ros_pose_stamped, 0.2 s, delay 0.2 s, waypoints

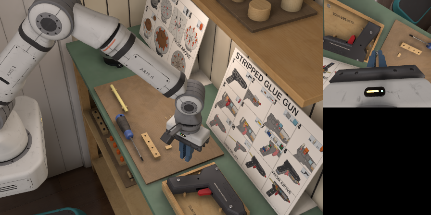R 565 -218 109, -1 0 -100, -62 78 1, 7. Base. Camera 290 -936 1035, 20 69 -69, 96 -27 0
pose: {position: {x: 0.5647, y: -0.2185, z: 0.1092}, orientation: {x: 0.331, y: -0.944, z: -0.002, w: 0.003}}
gripper: {position: 0.0074}
base: {forward: 0.0000, left: 0.0000, turn_left: 0.000}

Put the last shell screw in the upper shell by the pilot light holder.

pose: {position: {x: 0.5827, y: -0.2619, z: 0.1040}, orientation: {x: 0.330, y: -0.944, z: -0.002, w: 0.000}}
gripper: {position: 0.0003}
base: {forward: 0.0003, left: 0.0000, turn_left: 0.000}
